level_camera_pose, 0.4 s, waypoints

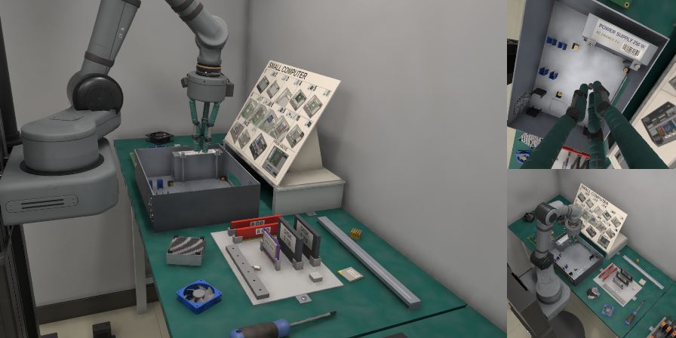R -125 355 1102, -8 100 4, 4 -4 100, 12. Base. Camera 491, 2 35 94, 100 -5 0
R469589525492600504504496600012 B500500500

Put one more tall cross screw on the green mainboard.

R457589561488599507500493600009
